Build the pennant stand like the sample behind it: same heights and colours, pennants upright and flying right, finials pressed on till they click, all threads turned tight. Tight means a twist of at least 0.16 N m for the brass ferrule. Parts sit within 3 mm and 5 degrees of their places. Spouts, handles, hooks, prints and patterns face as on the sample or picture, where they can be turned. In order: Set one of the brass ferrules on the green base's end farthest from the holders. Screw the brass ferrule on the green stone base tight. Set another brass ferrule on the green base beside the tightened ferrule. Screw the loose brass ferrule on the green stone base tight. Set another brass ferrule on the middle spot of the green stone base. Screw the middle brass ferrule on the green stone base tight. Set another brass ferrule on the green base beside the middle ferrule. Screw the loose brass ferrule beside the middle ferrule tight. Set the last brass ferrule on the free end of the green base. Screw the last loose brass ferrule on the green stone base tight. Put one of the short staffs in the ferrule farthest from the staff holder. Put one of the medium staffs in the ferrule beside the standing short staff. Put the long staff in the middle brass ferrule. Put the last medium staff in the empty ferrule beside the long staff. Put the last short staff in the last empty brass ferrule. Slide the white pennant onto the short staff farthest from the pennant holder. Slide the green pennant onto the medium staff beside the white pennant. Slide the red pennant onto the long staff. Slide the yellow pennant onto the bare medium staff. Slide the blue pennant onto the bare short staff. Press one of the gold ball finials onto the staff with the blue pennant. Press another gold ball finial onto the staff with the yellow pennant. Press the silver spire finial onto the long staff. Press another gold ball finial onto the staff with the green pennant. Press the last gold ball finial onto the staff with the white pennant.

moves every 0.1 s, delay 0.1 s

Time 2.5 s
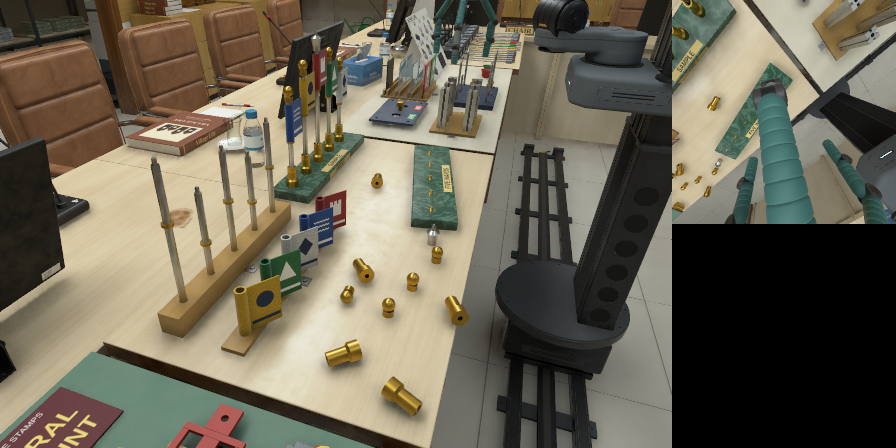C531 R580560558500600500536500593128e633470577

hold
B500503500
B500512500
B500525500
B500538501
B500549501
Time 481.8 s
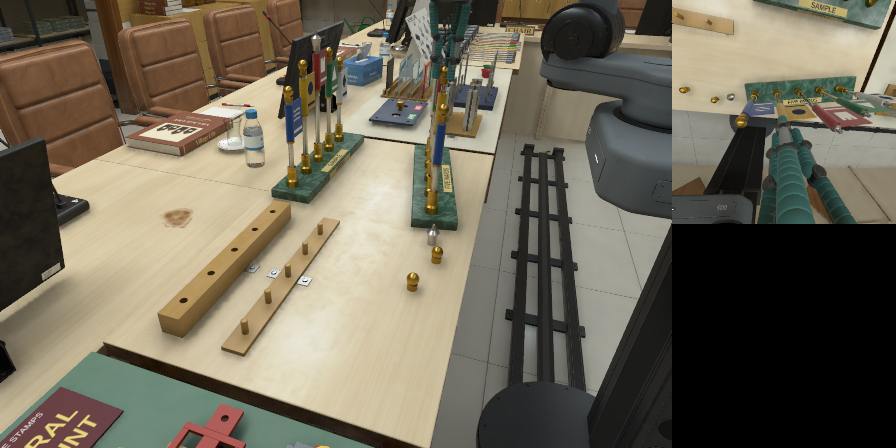C531 R558555498501600502450499587020e599459461

R500505500
R500505500
R500505500
R500505500
R500505500
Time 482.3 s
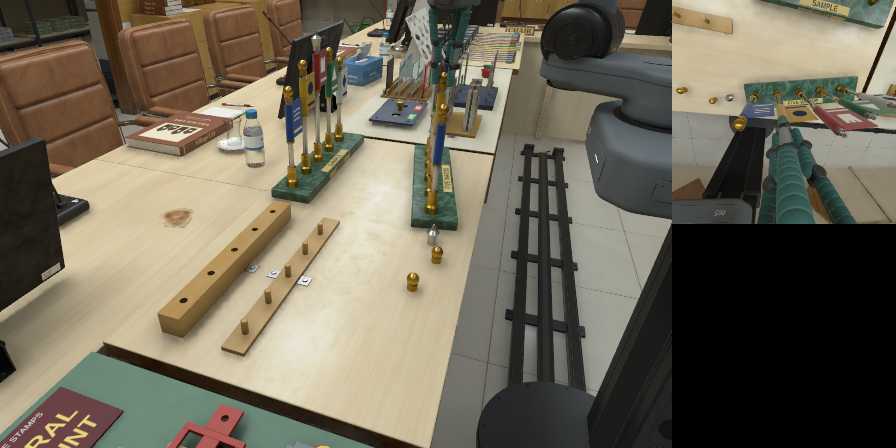C531 R558558498500600502450498587020e598459462

R500500500
hold
hold
hold
hold
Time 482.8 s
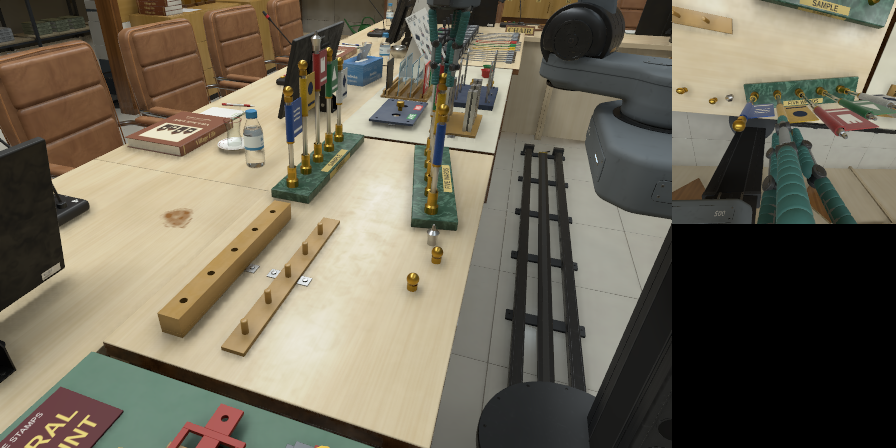C531 R558558498500600502450498587020e598459462

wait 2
R500501500
R501502500
R501503500
R500505500
R500507500
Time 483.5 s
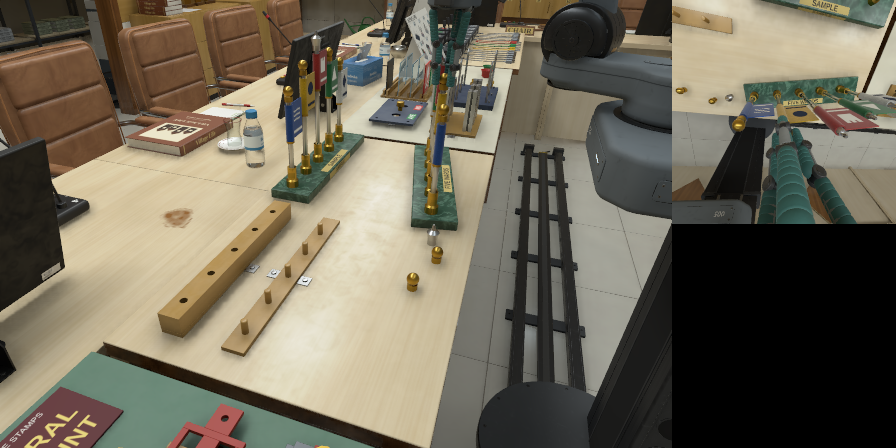C531 R559558498500600502450498587020e598459462

R500509500
R500510500
R500511500
R500513500
R500514500
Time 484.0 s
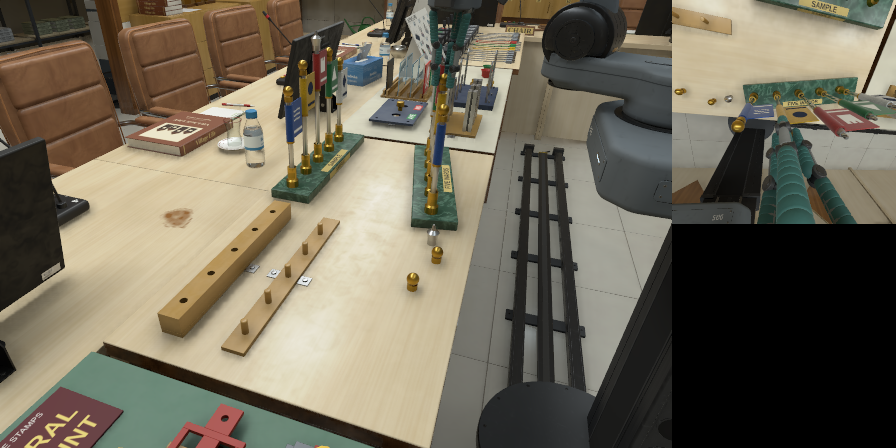C531 R558559498500600503450497587021e598459462

R500511499
R501506499499500499510
R501503500
R500500500
R500495500
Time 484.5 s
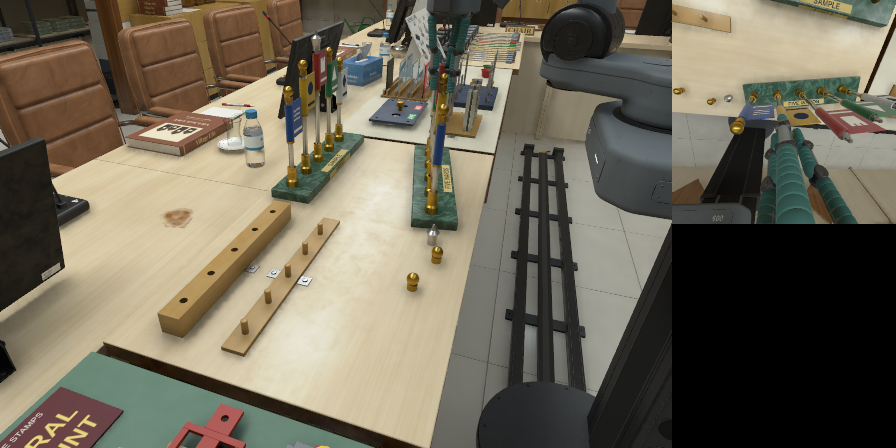C531 R558561498501600502450499587029e597459463

hold
R500498500
hold
hold
hold
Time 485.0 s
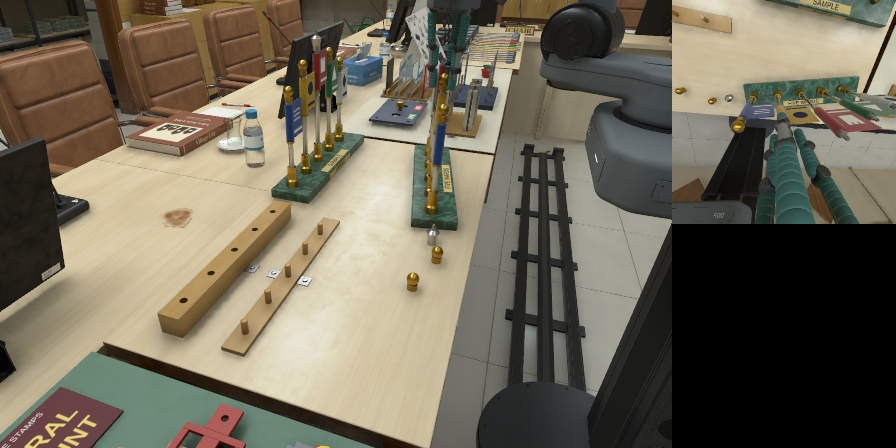C531 R558559498501600502450499587031e598459462

hold
hold
R500491500
R499481498500500500513
R497477488
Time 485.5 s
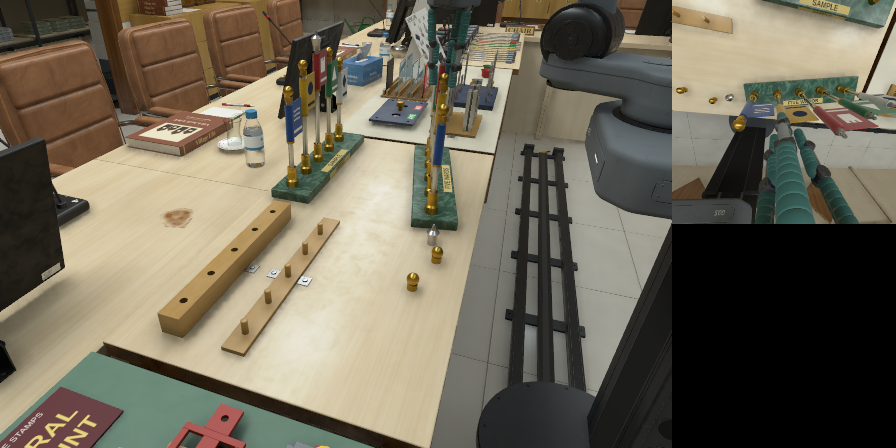C531 R558555498501600502450499587033e599459461

R493478476
R488487462500501499500
R485496452
R484503447499501500500
R484506448499501500500
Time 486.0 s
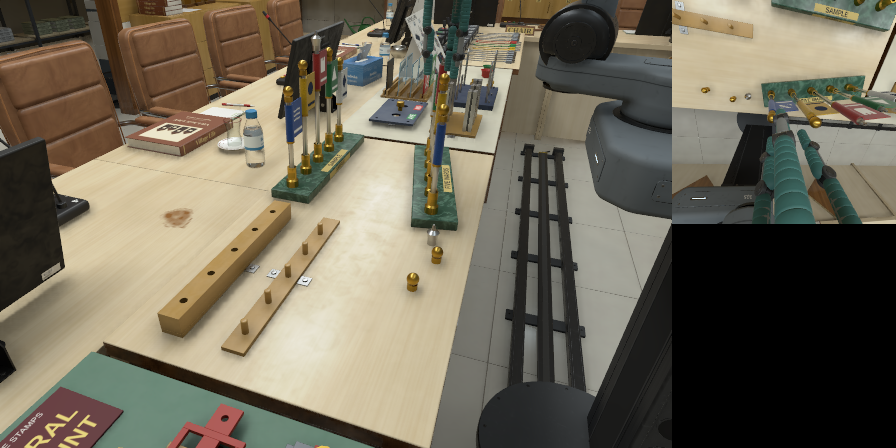C531 R553549480501600502451498587044e601459453

R485511450499501500500
R485515451
R486520452499501501500
R486524453
R487528454499501500500
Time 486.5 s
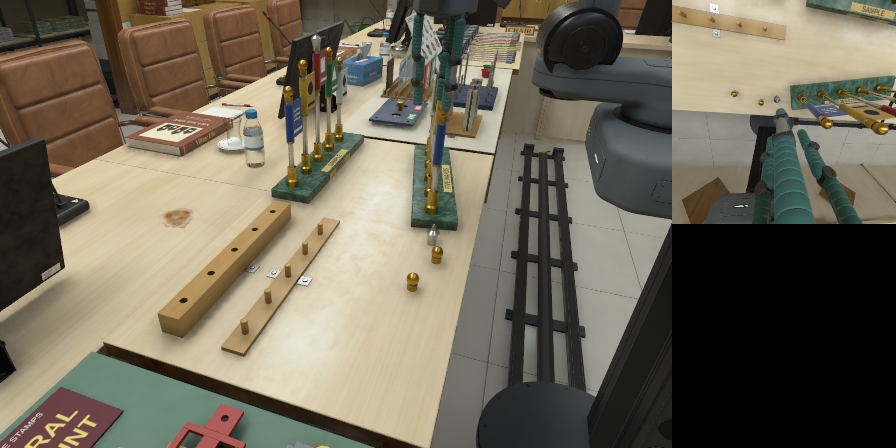C531 R545557454501600502453499588044e598459443

R486529455499501500500
R486529455499501501500
R487529455499501501500
R487529455499501501500
R486530455499501501500
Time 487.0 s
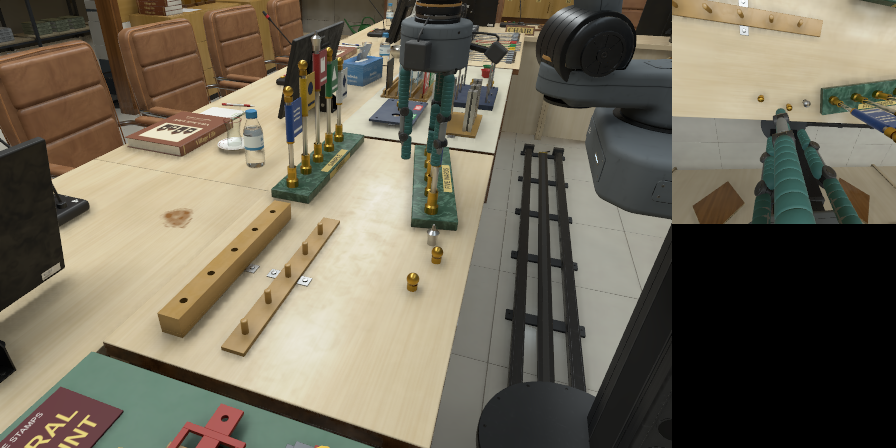C531 R537575427502600502455499589044e578460430

R486530455499501501500
R486529454499501501500
R486529455499501501500
R485529455
R485530455499501501500
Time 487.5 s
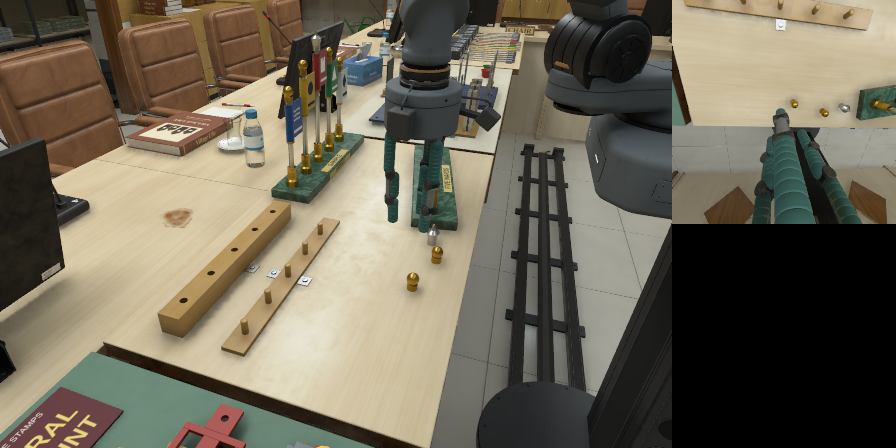C531 R530590403502600501457499590044e560468412

R485530455
R486529455499501501500
R486529455
R485529456498501502500
R486527459
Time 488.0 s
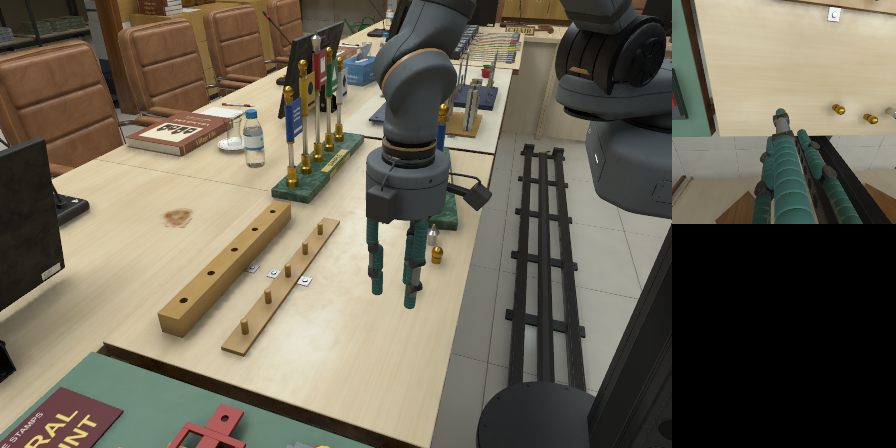C531 R523605381502600501458500591044e550479396

R489521468499501501500
R492514478
R495507489
R498503496
hold
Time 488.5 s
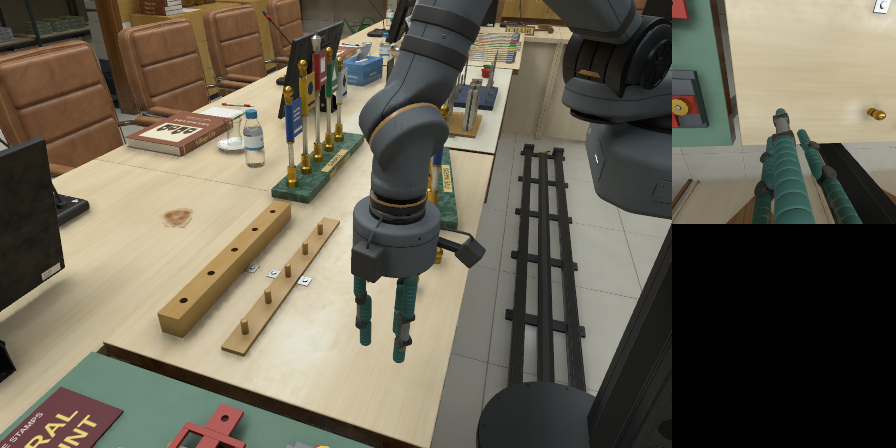C531 R519613368501600501459500591044e545489385

R499500500
hold
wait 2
B500495500
B500485500
B500474500
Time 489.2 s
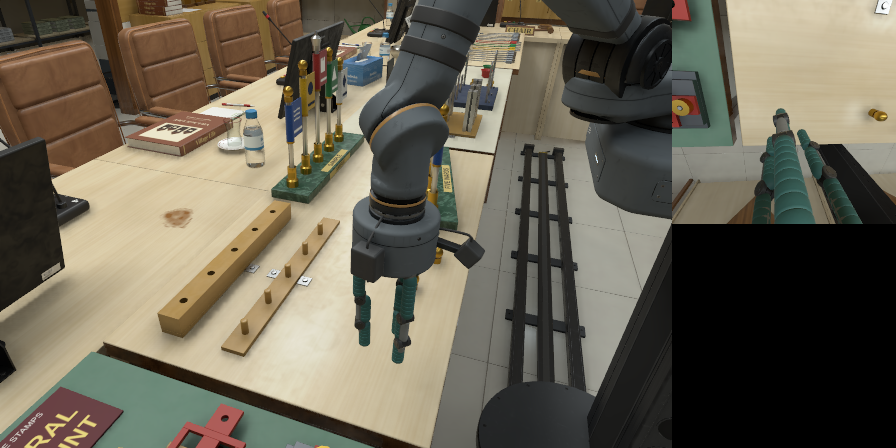C531 R519613369500600500459500591044e545489385

B500464500
B501455500
B501447500
B500441500
B500436500
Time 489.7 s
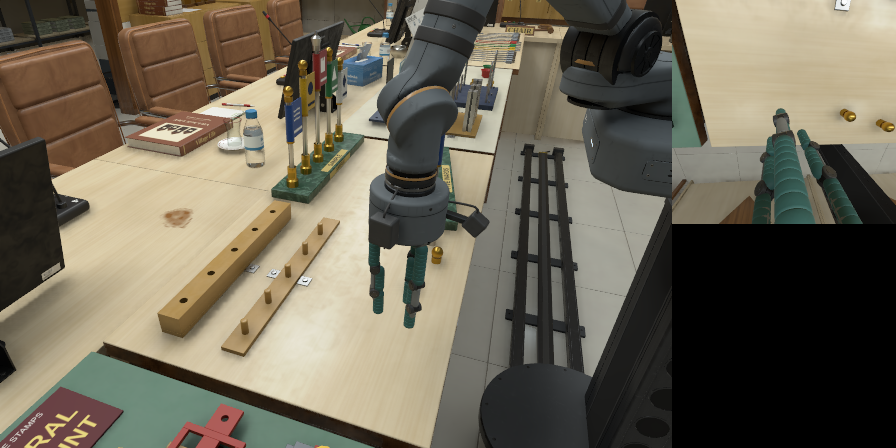C531 R526613388501600500459500591044e552489404

B500434500
B500432500
B500432500
B501433500
B501436500
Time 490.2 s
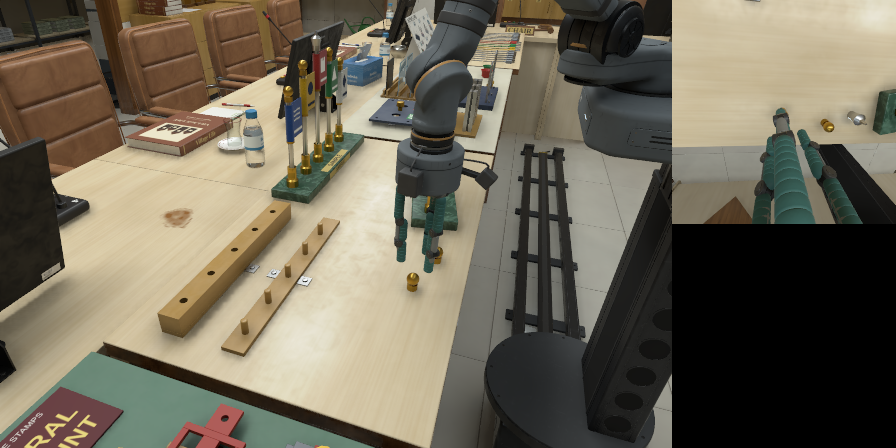C531 R539613421500600500459500591044e565489437

B500442501
B500449501
B500457500
B500466500
B500475500
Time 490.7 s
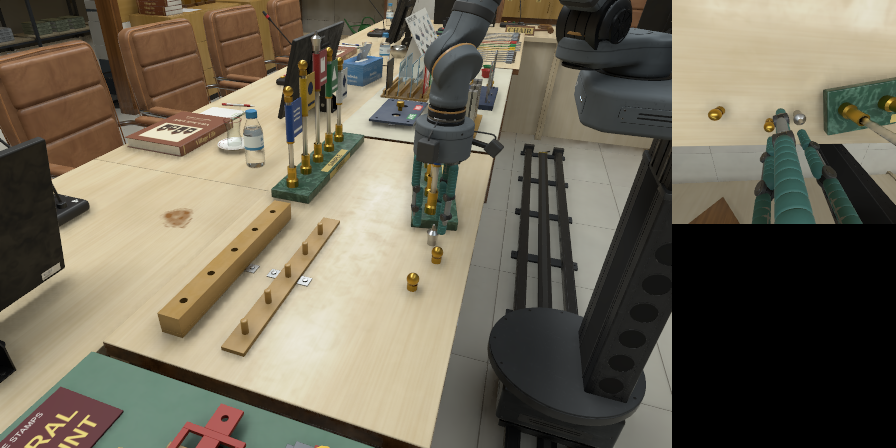C531 R550613449500600500459500591044e576489465

B500486500
hold
hold
R500505500 B500500500
R501510502
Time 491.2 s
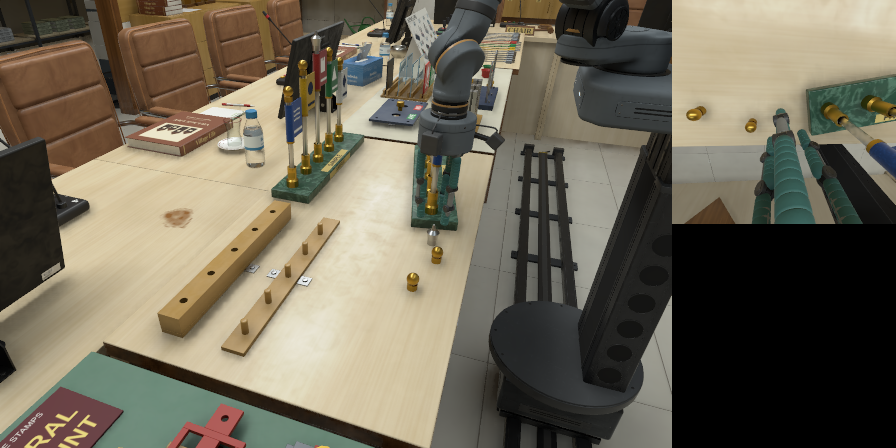C531 R552613455500600500459500591044e579489472

R501516504
R500520503
R501521501
R501517500
R501512500
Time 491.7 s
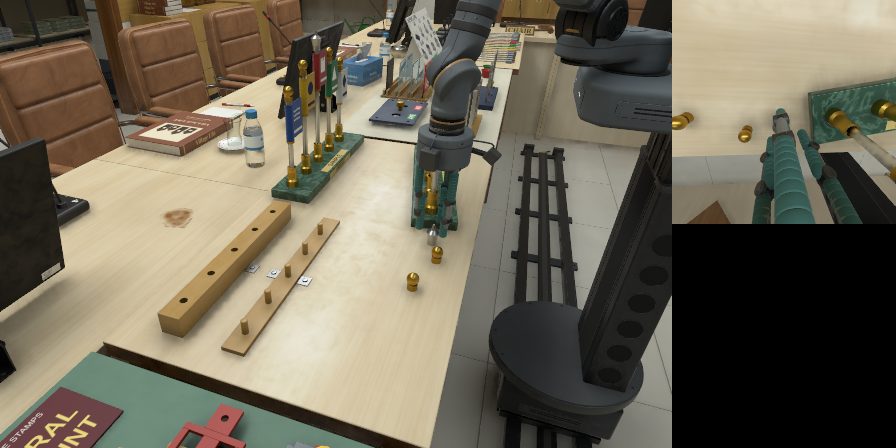C531 R553623457501600500459500591044e574497470

R500509500
hold
R500502500
R500500500
R500500500500500500468
hold
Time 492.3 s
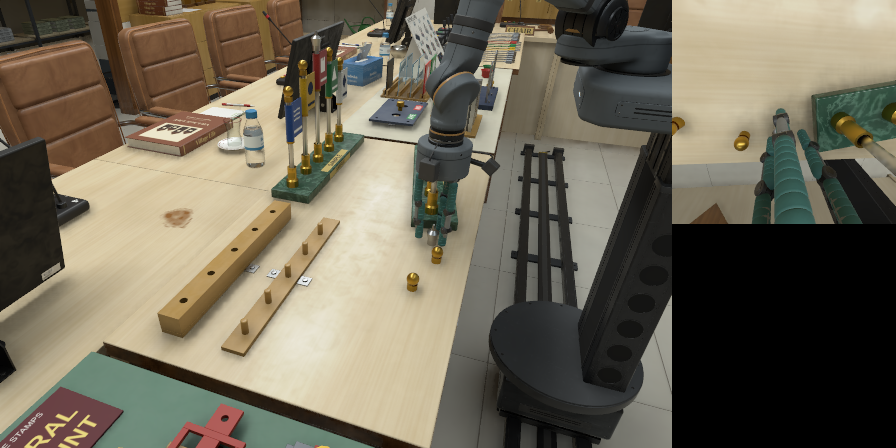C531 R553626457500600500459500591044e574499469

hold
hold
hold
hold
hold
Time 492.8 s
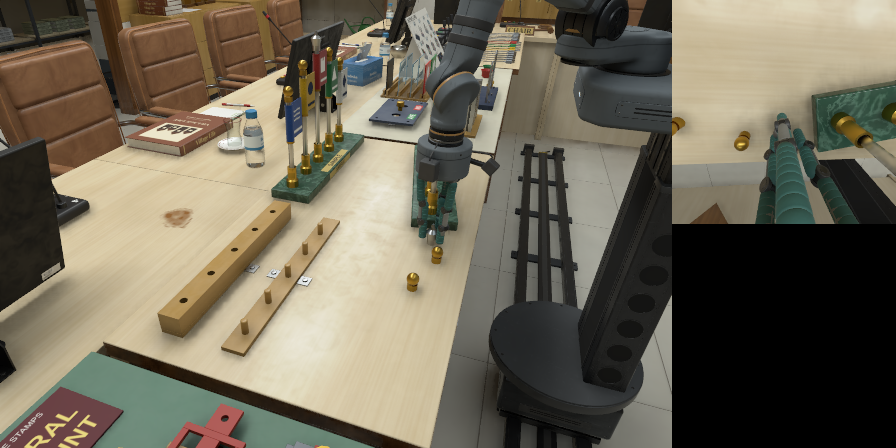C531 R553626457500600500459500591028e574499469

hold
hold
hold
R500500500500500500516
hold
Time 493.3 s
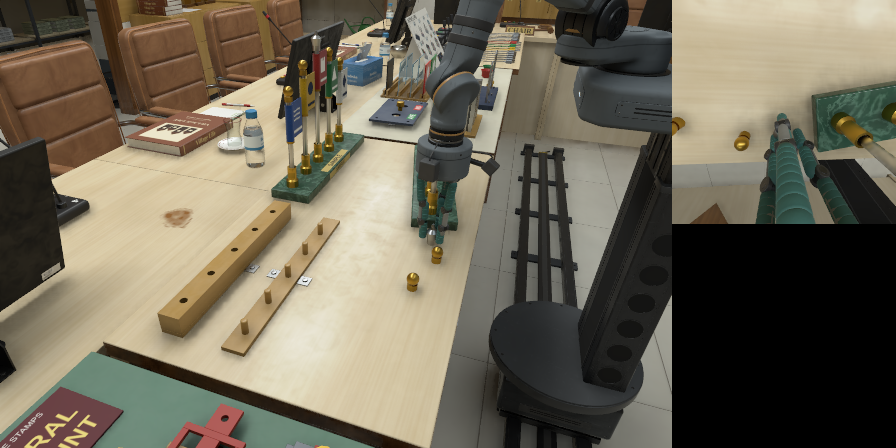C531 R553626457500600500459500591028e574499469

hold
hold
hold
hold
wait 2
R500494500
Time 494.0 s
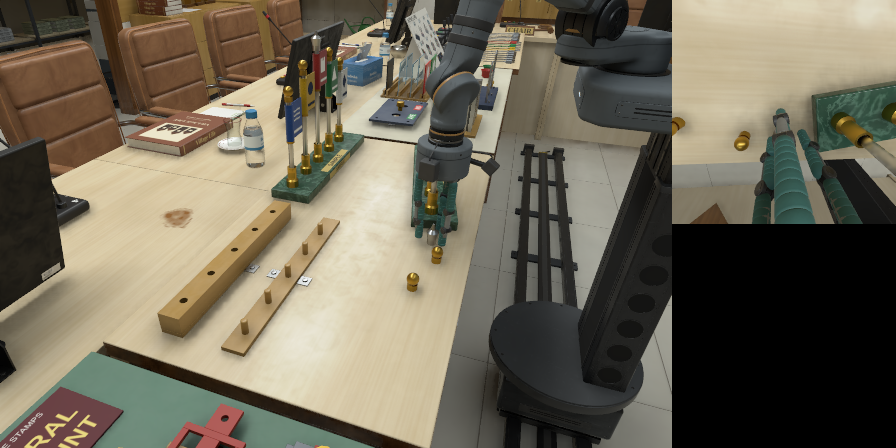C531 R553626457500600500459500591044e574499469

R500486500
R500478500
R500475499
R498479497
R496485495
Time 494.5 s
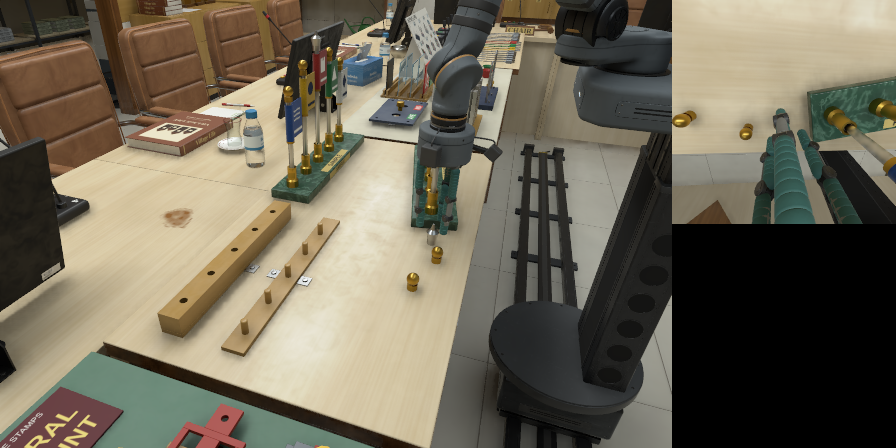C531 R553618456500600500459500591044e577492471

R497492495
R498497497
R499499499
hold
hold
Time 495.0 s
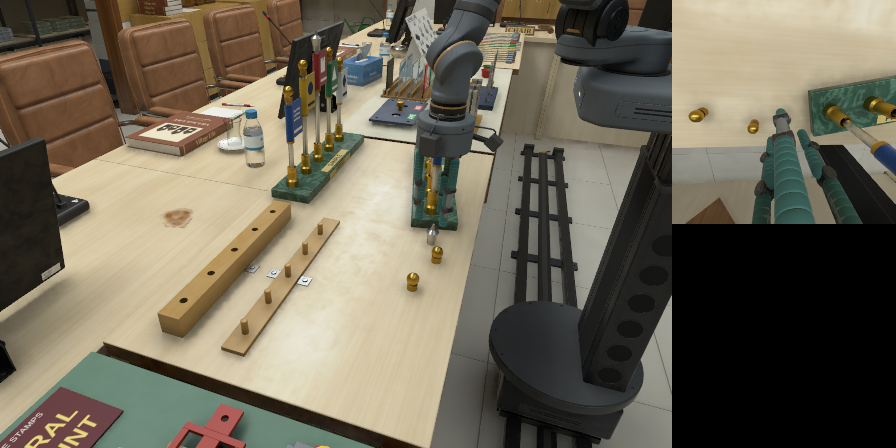C531 R552613455500600500459500591044e578490471

R500505500
R501510501500500501500
R501516501
R501520500
R500520500
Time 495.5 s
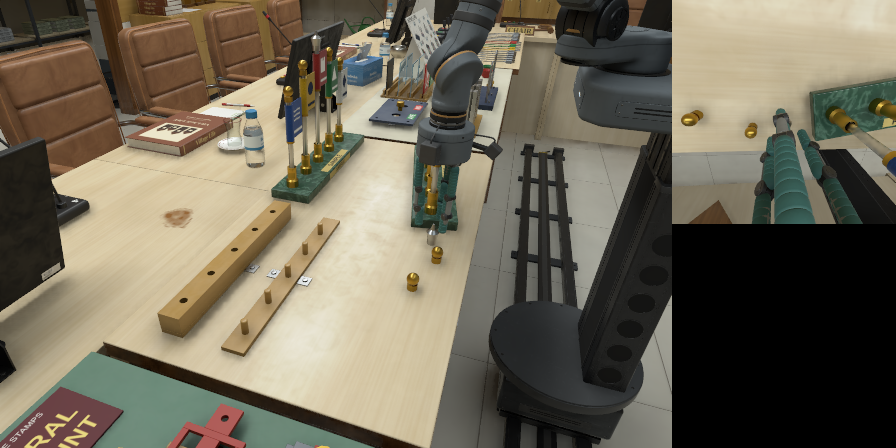C531 R552618455500600500459500591044e577492470

R499516500
R499512500
R500509500
hold
R500501500
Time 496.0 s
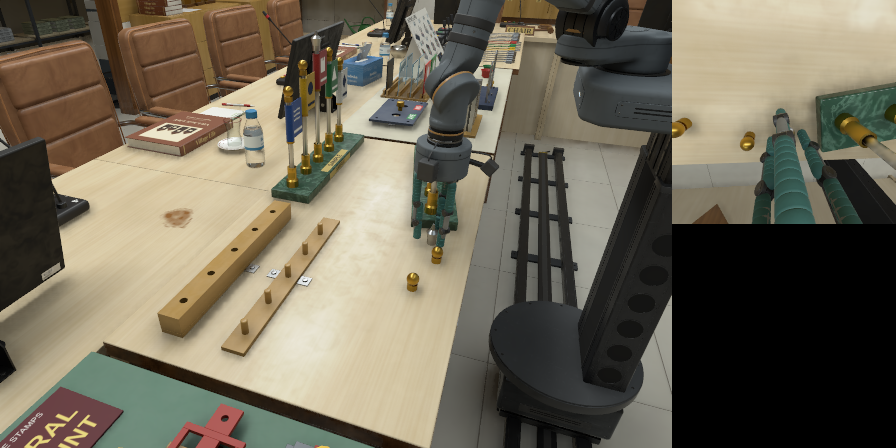C531 R552626455500600500459500591044e574499469

hold
R500500500500500500468
hold
hold
hold
hold
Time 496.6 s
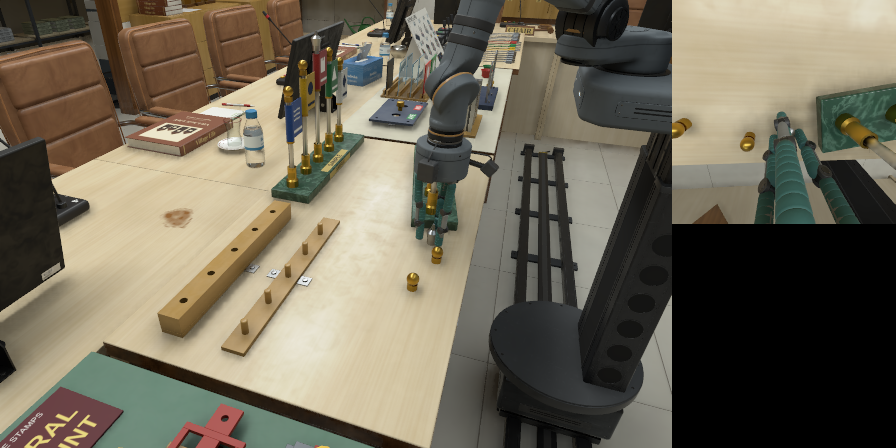C531 R552626455500600500459500591029e574499468

hold
hold
hold
hold
hold
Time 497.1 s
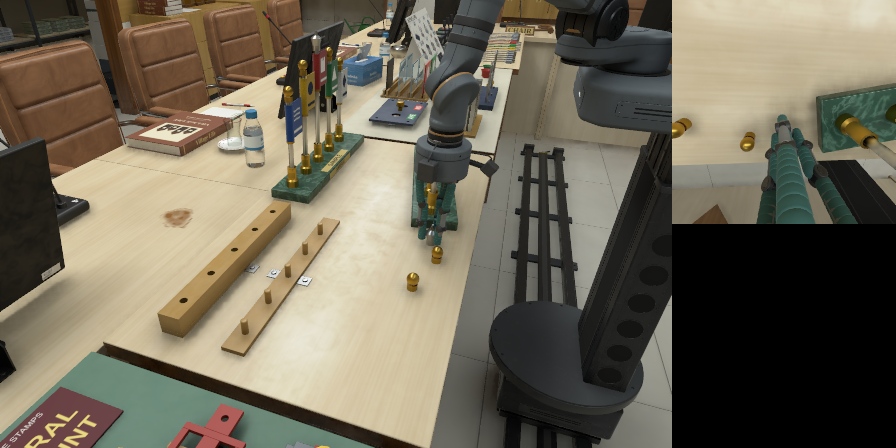C531 R552626455500600500459500591023e574499468

R500491500
R501479501
R501465502
R501455504
R501449507
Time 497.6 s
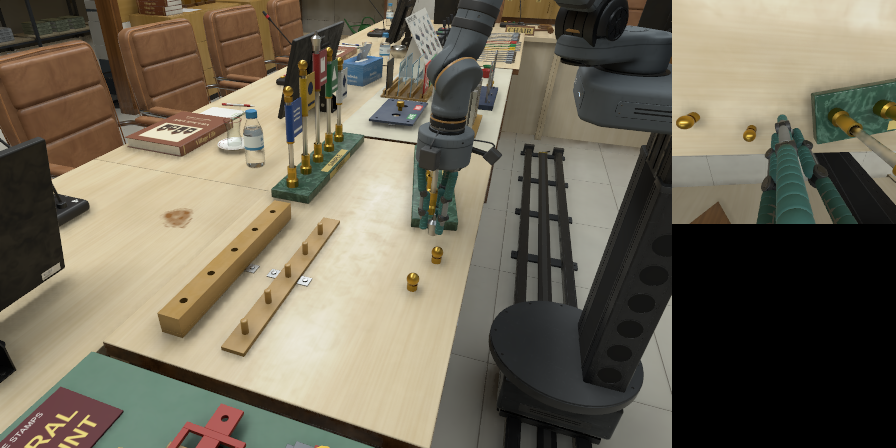C531 R552617455499600500459500591023e577492471

R502447509
R502447511
R502447511
R502447511
R501446510
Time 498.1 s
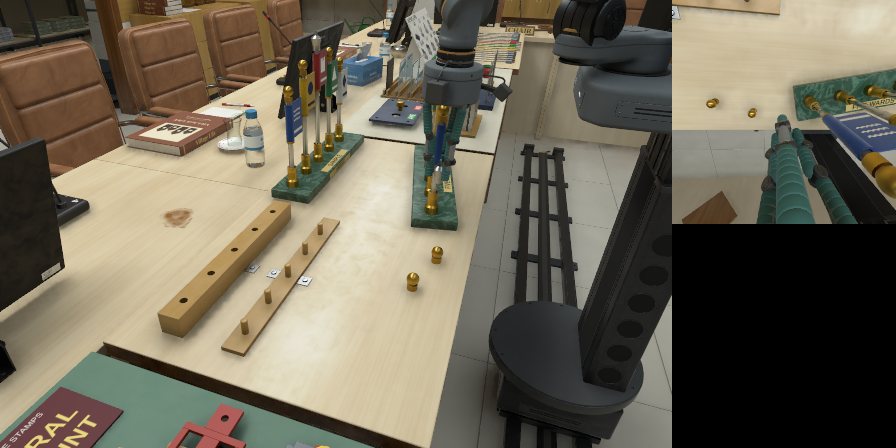C531 R553589460499600499459500591023e590474481

R501446510
R502446511
R502446511
R501447511
R501448512
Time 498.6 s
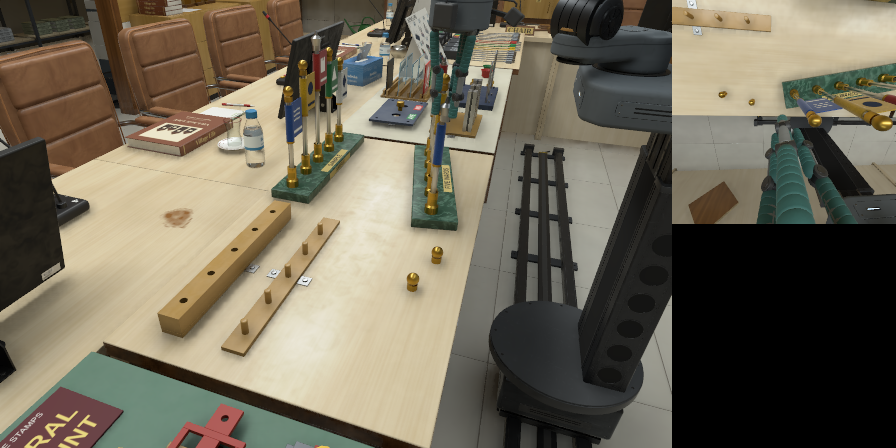C531 R554560465499600499459500591023e602465492

R502451514
R503458520
R503466526
R504475534
R505484541
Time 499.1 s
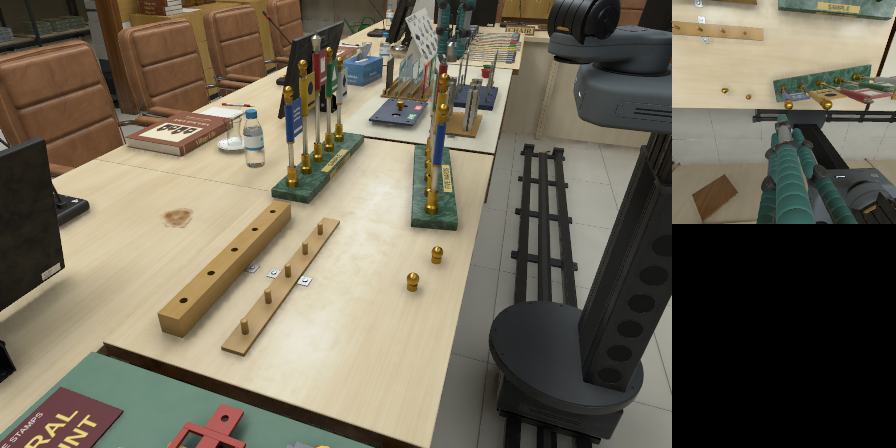C531 R556535476499600499459500591023e610461502

R507492548
R508497552
R508499554
R507500554
R507502550e511499517
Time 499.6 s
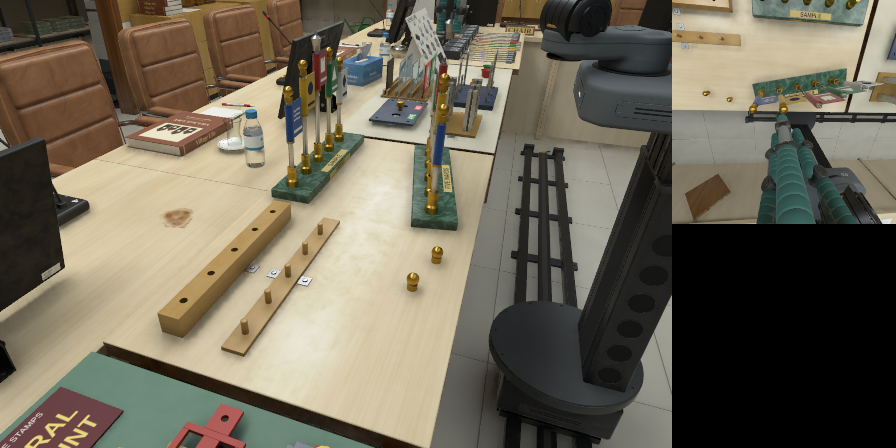C531 R559532500499600499459500591023e617459513

R506505544
R504511527
R502514512
R500511503
R499505500
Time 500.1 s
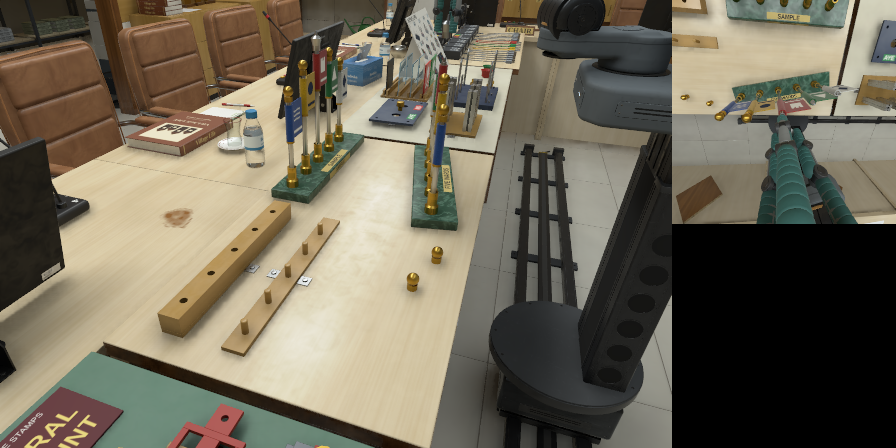C531 R562537519500600500459500591023e621459520

hold
hold
hold
R501502499
R501505499500500501500
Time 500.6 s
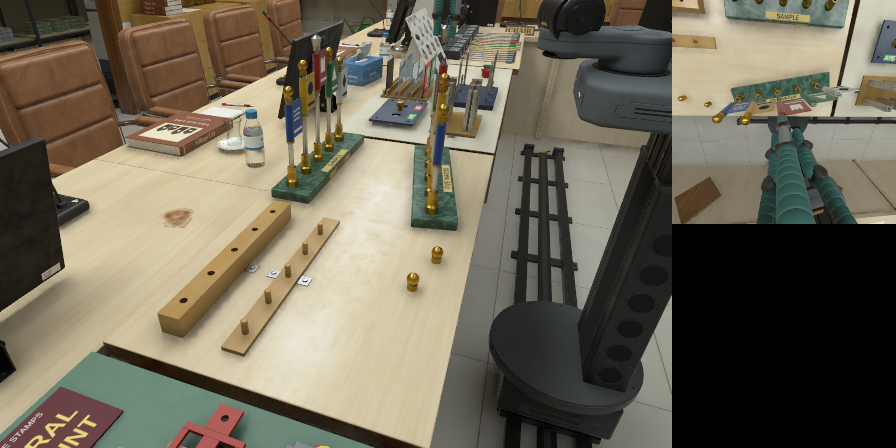C531 R562537519500600500459500591023e621459520

R501506499
R501505500500500501500
R500505500
R500506500500500501500
R500506499
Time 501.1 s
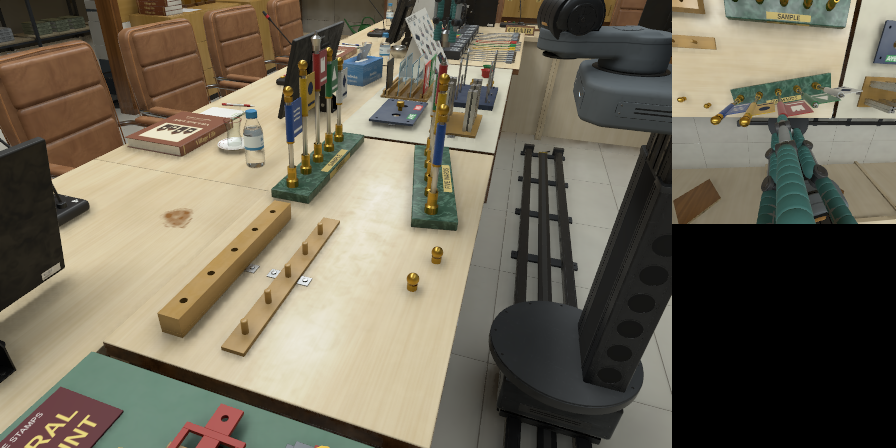C531 R562541518498600500459499591023e622459520

R501505499500500501500
R501505499
R500505500
R500505500
R500505500
